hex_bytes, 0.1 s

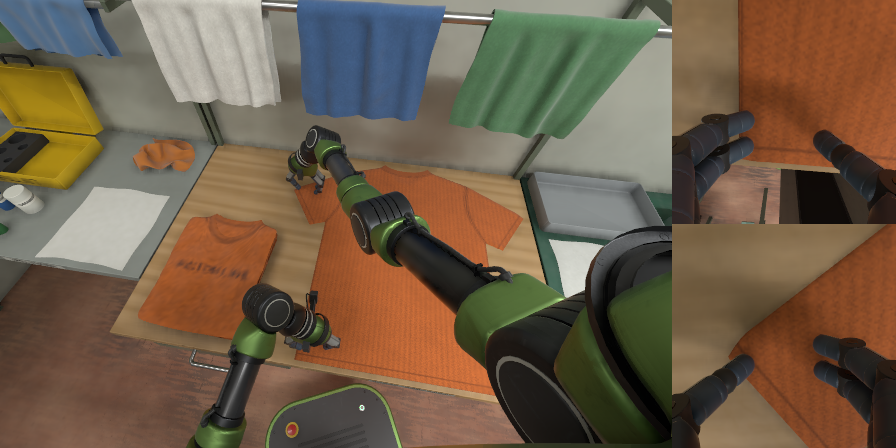R -96 755 678, 4 99 12, 99 -2 -16, 46, tips 0 -32 145, 12 31 147, -12 31 147. L -54 754 175, 0 100 0, 99 0 -16, 46, tips 0 32 145, 12 -31 146, -12 -31 146. Base. Head -15 55. Camera 1583, 0 82 57, 100 0 0

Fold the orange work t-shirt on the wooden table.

7FC800822800800800A1E8008008008008008008008008007FD7FA81F7F280080EA12800800800800800800800800800800800800800800
